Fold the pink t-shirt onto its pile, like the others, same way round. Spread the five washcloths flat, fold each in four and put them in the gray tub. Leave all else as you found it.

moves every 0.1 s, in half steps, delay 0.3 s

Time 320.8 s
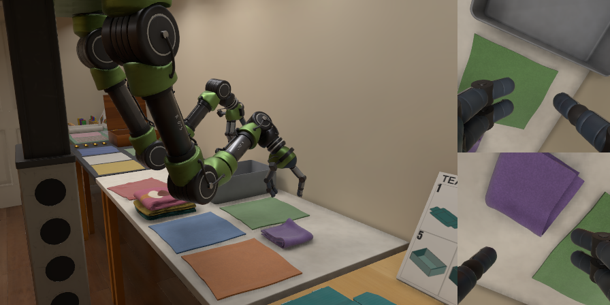C512 R544599547513599506412508546069t500456645i512543647m488543647e473570484 L510570628515599508565484574036t500527646i512474647m488474647e432569573

R498524496e504534503 Le506532503
R499508498
hold
hold
hold
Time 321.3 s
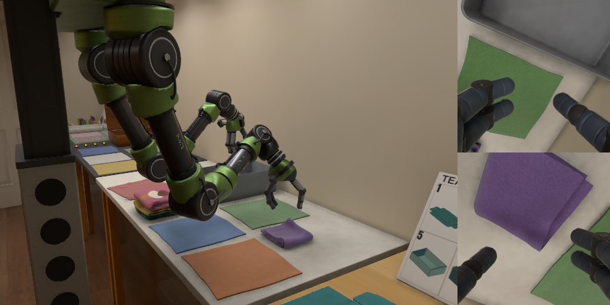C512 R544607547513599506412508546070t500456645i512543647m488543647e473579484 L510578628515598508565484574036t500527646i512474647m488474647e433578573

R507502517499486503500t500503500i500498500m500498500 L517514493500502504500
R515502535496474505500t500511499i500492499m500492499 L537526484499504510500
R522504549494464506500t500505500i500495500m500495500 L553536480498506513500
R524504553494460506500t500505500i500495500m500495500 L557538478498506513500
R523504556495458507500t500504500i500497500m500497500 L557540478500506512500
R522502554495458507500t500513498i500491499m500491499 L554538478500506513500
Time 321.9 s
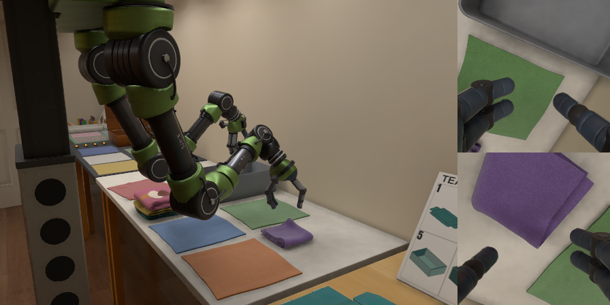C512 R545607551510599506408507538060t500462645i512539646m488539646e476577487 L513581627512599507567487573036t500527646i512474647m488474647e436577573

R522502554495460507500t500504500i500495500m500495500 L554538478500506513500
R522502554494460506500t500504500i500496500m500496500 L554538478500506512500
R522502554494460506500t500513497i500488498m500489498 L557538478500506512500
R522504554496460505500t500501500i500499500m500499500 L553540480500506512500
R523512547497464504500t500508499i500493499m500493499 L544550489500506509500
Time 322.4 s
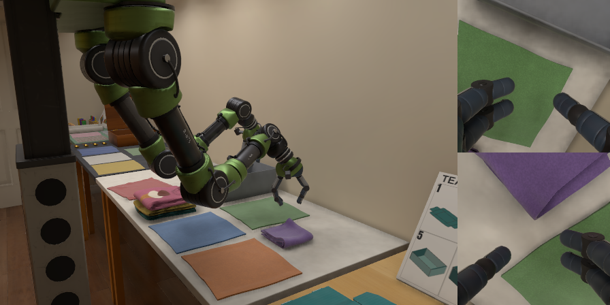C512 R551609563503600503400503508044t500470644i512531646m488531646e482572495 L526589623502600506571494570036t500527646i512474647m488474647e444573573

R522522540499468503500t500508498i500492498m500492499 L532560501
R522530536500472500500t500506499i500494499m500494499 L524570507498504501500
R524532535502472499500t500497501i500500501m500500501 L522572511499504498500
R523532533502472499500t500490503i500506502m500506502 L521572514499506498500
R524532535502472499500 L521572514
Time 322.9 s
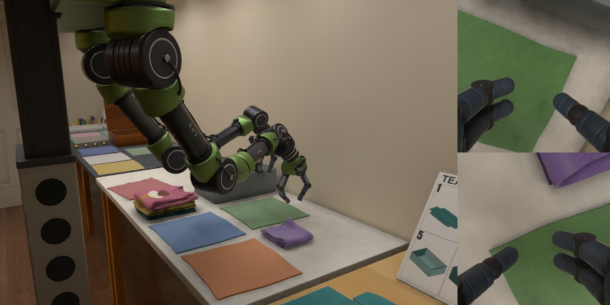C512 R556612573499600499402499480023t500481643i512521645m488522645e487566502 L536601621495600506574500567036t500527646i512474647m488474647e449570573

R521532534502472499500i500504501 L521572514500504500500
R520532532502474499500 L520570512502504499500
R514534522502482499500 L514560508
R507536510 L506548503
R501536502 L500540500
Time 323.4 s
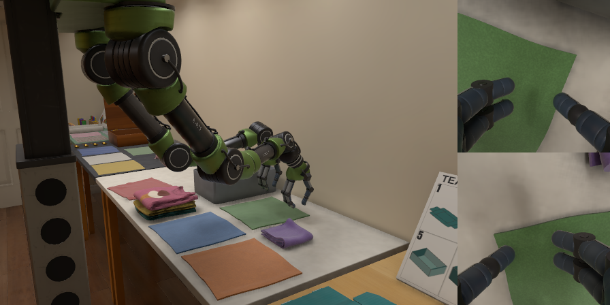C512 R561619581500600499408500460036t500473645i512526646m488526646e492560506 L541617624495600505576501565036t500527646i512474647m488474647e451568575

R498534496 L496536497
R498528496 L496528497
R498518496 L498518496
R499512498 L499512498
R499510498 L499510498
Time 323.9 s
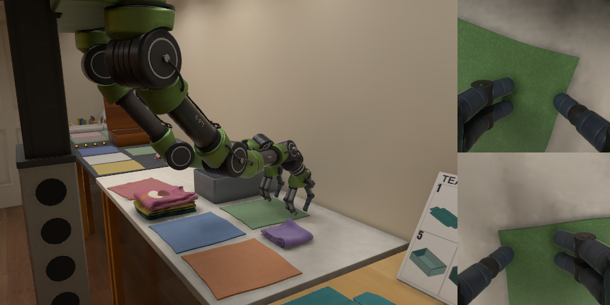C512 R562627584500600500411500455036t500473645i512526647m488526647e494558508 L542627625495600505577500564036t500527646i512474647m488474647e452568575

hold
Lt500501500
hold
hold
R496508497t500503500i500497500m500497500 L498508496t500497499i500503500m500502500
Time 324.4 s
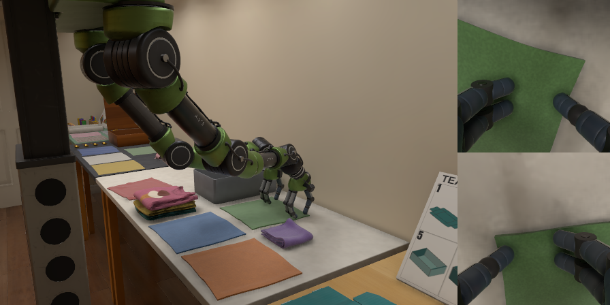C512 R562629584500600500411500455037t500473645i512526646m488526646e494557509 L542629625496600506577500564036t500527646i512474646m488474646e452568575

R494508497t500513496i500490497m500490497 L495508496t500488496i500509498m500509498
R493508495t500524491i500481494m500481494 L494508494t500477491i500518494m500518495
R492506493t500531485i500475491m500475491 L492508493t500470486i500525491m500525492
R493504495t500523488i500479493m500480493 L492504493500500500500t500476488i500521492m500521493
R493500495t500513495i500486496m500487497 Lt500486495i500514496m500514496
R492500493t500509498i500490498m500491499 L493498495t500489497i500510498m500510498
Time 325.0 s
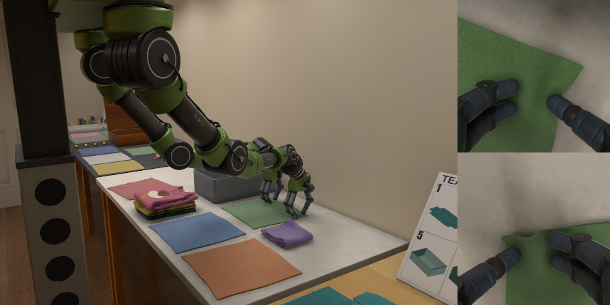C512 R562630583500600500411500455008t500489640i512514643m488515643e494558508 L542629624496600505577500564009t500512640i512485643m488485643e452568575

R492500493t500510497i500490497m500490498 L493500495t500487495i500512496m500511497
R492502493m500491497 L492502493t500488495i500512496
R492502493t500510496i500490496 L492502493t500487495
R492502493m500491497 L492502493
R492502493t500513494i500487495m500488495 L492502493t500483491i500515493m500515494
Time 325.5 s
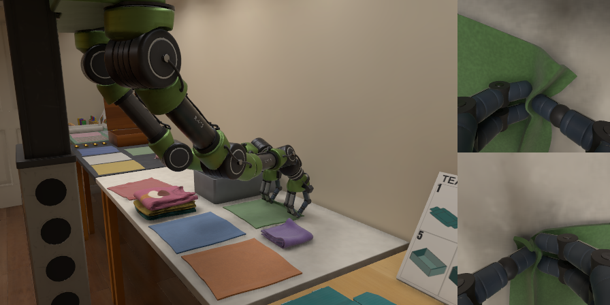C512 R561629583500600500411500455000t500493640i512510644m488509643e492559507 L541629624496600505577500564000t500507640i512490643m488490643e450569574

R492502493t500519490i500482492m500483493 L492504493t500480488i500519491m500518492
R493502495t500520489i500481491m500482492 L492504493m500519492
R493504495 L492504493t500479488
R493504495t500521488i500481491m500482491 Li500519491
L493504495m500519491
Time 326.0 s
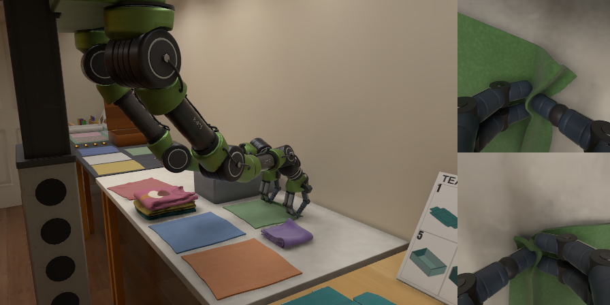C512 R560629582500600500411500455000t500494640i512509644m488509644e491561506 L540629623496600505577500564000t500507641i512490644m488490644e449570573

hold
hold
Li500520490
hold
hold
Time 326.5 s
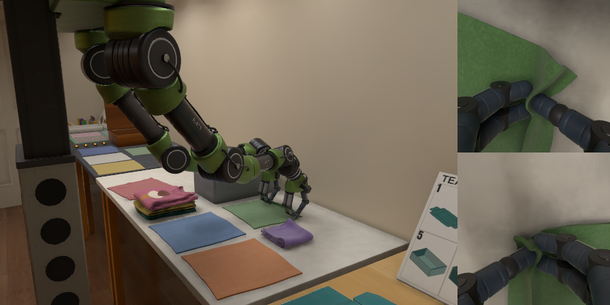C512 R559629582500600500411500455000t500494641i512509644m488509644e491561506 L539629622496600505577500564000t500507641i512491644m488490644e449571573

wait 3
R494490497 L495490498
R493476495 L493476495
R487462493501500497500m500481491 L488464495501500497500
R485456490503500494500i500480490 L485458492503500494500
R479456486506500490500 L480456488506500490500
R476458486507500487500 L476456486507502487500
R472462486507500487500 L473462483508502486500
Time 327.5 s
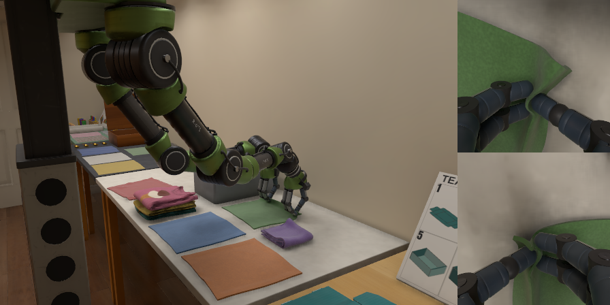C512 R557625581502600501411502455000t500494641i512509644m488509644e489564503 L538625622497600506577498564000t500507641i512491644m488490644e446572572

R468464483507500487500 L468464483508502486500
R465468482508500486500 L465468482508500486500
R462470480508500486500 L463470482507500487500t500478487
R461476478506500485500 L461474478507500487500
R458478477506500485500 L458478477508502486500
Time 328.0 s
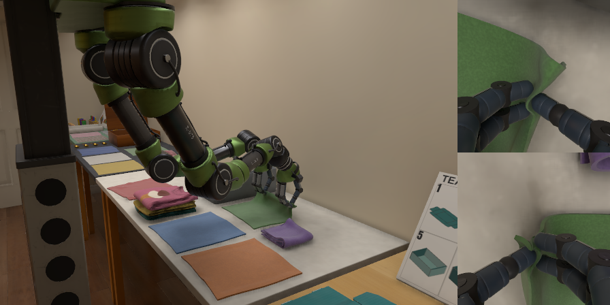C512 R552616579511599506411513456000t500494641i512509644m488508644e481572496 L532617619507599512577487563000t500507641i512491644m488490644e436578567

R456484478506500485500 L458484477508502486500
R455488477508500486500 L458488477508500486500
R455494477508500486500t500522487 L458494477507500487500
R458498477508500486500 L457498476507500487500
R459504479507500487500 L458504477508502486500
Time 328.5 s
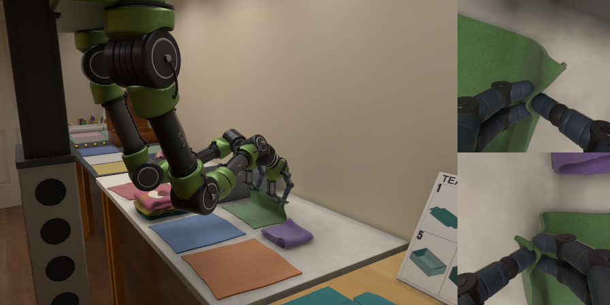C512 R543612574522597511413525456000t500493641i512509644m488508644e472578487 L524612614517597517575476561000t500507641i512491644m488490644e423583562

R459508479506500485500 L459508479508502485500
R462512480508500485500 L462512480508502485500
R464516481508500485500 L463516482508500486500
R468522483508500486500 L468522483508500486500
R472526486508500486500 L472526486508500486500
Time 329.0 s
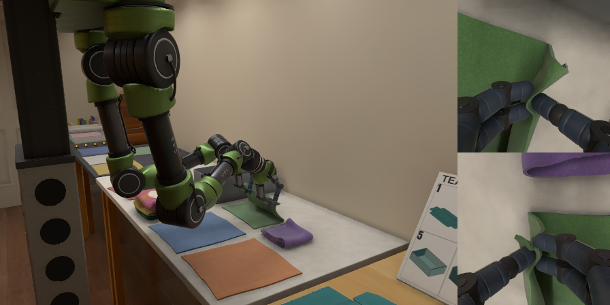C512 R535613570532593516417536458000t500493641i512509644m488508644e464583477 L515613610528594522573465559000t500507641i512491644m488490644e409586556

R477530487508500486500 L477530487507502487500
R481532490508500485500 L480534488507502487500
R484536491506500485500 L486536492508502485500
R487536493507500487500 L490536494508500485500
R494526497 L493526495
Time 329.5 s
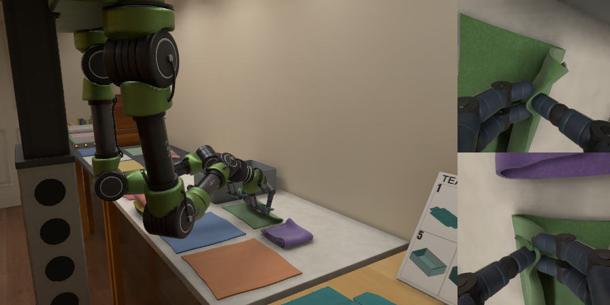C512 R529619567541588522421547461000t500493641i512508644m488508644e458585469 L510619607536589527569455556000t500507641i512491644m488490644e397586551

R498514496504500495500 Lm500520491
R499504498
hold
hold
R496500497497500506500 L496502500497500506500
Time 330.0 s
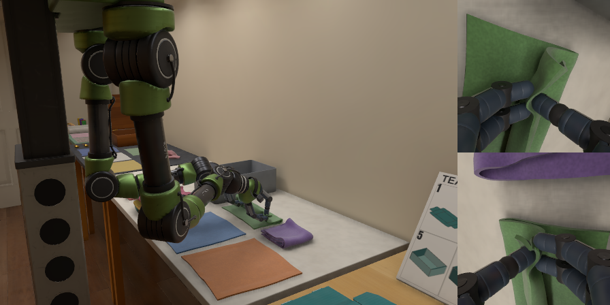C512 R528624567547585525424553462000t500493641i512508644m488508644e457585466 L509624607542586530566448555000t500507641i512492644m488491644e393586549

R495504496492500514500 L493504499493498513500
R495506496490500519500 L491506500489498517500
R495508496490500519500 L492506498490498519500i500519491
R494504497491500516500t500521488i500481491 L492504498491498516500
R494500497493500513500t500519489i500483492m500484492 L494500497493500513500t500480489i500517492m500517492
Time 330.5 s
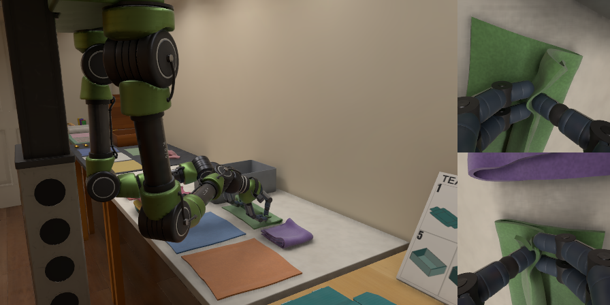C512 R528625566541588522421547461000t500493641i512508644m488508644e458585467 L508625607537589527568454557000t500507641i512492644m488491644e395586550

R493498495496500509500t500514493i500487494m500488495 L494500497494500510500t500485493i500513495m500513495
R493498495496500509500t500511495i500490496m500491496 L494498497495500507500t500488495i500510496m500510496
R494500494495500507500t500506498i500494498m500494498 L494498497497500506500t500493497i500507497m500507497
R495500496495500507500t500496502i500502501m500503501 L494498497497500506500t500503501i500498500m500499500
R495500496497500506500t500489504i500508502m500509502 L494498497498500508500t500511503i500492501m500492501
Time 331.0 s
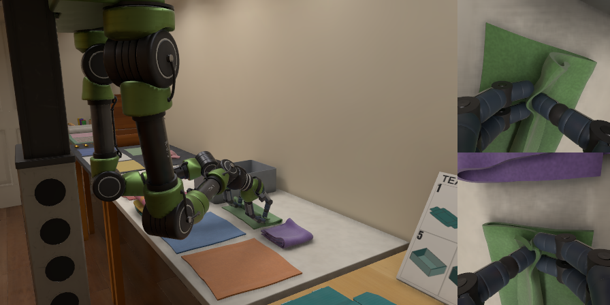C512 R526625566532593517417537458000t500493642i512509645m488509644e459585470 L507625606528593522572464559000t500507642i512491645m488490645e398586551

R494498497498500508500t500488504i500508502 L494500497496500509500t500511504i500492502m500492502
R491498496496500509500t500486503i500511501m500510502 L492500493496500509500t500513503i500490502m500490502
R488498495496500509500t500494501i500505500m500505501 L489500492494500510500t500507501i500494501m500495501
R486500492494500510500t500496499i500505499m500505500 L486498492494500510500t500505500i500495500m500495500
R484500491494500510500 L484498491494500510500
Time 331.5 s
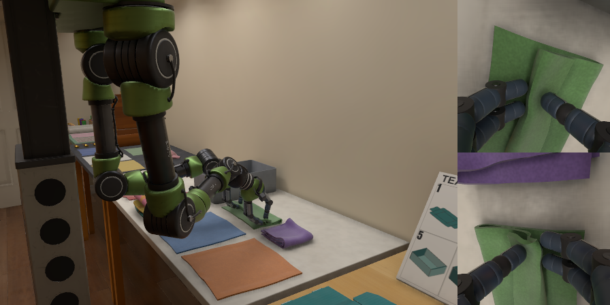C512 R525626565527595514415531457019t500481646i512517647m488517646e460584471 L505626606523595520574470560018t500518646i512483647m488483647e400586552

R480500488496500509500t500499500i500502500 L480498488496500509500
R476498486497500506500 L474500487
R473500483 L474500485498500505500
R471498484497500504500 L471498484
R471498484497500504500 L471498484497500504500
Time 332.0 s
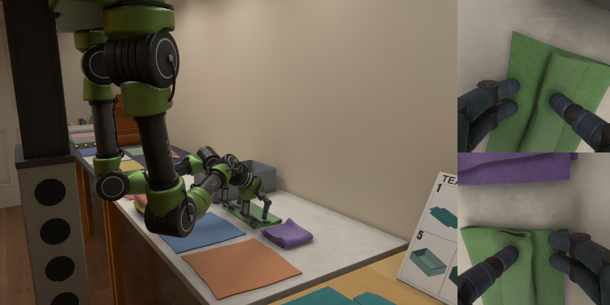C512 R521626563521597511413523456028t500477646i512522646m488522646e459584471 L502626604516597516576477561028t500523646i512478647m488478647e399586552

R471498484498500505500 L471498484497500504500
R471498484498500505500 L471500484497500504500
R471500484 L471500484498500505500
R471498484497500504500 L471498484498500505500
R474496485497500504500t500498500i500502500m500502500 L474494485t500502500i500498500m500498500
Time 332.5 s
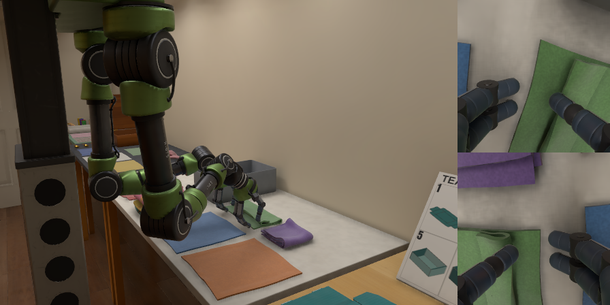C512 R515626560518598509412520456028t500477646i512522647m488522646e458585467 L495626601514598515576480562028t500523646i512478647m488478647e395586550

R480478488 L480476488
R490456494t500496500i500504500m500504500 L490456494498500501500t500503500i500496500m500497500
R496438497 L496440497t500503500
R500436500 L499438498
R499454498 L499454498
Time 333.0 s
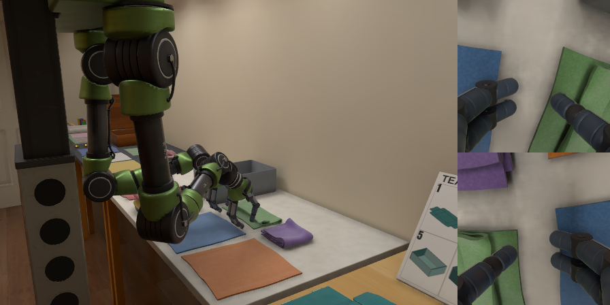C512 R510623557516598508412518456032t500475646i512524647m488524647e456585465 L491623598511598514577483562032t500525646i512476647m488476647e391585549

hold
L499492498
hold
hold
hold
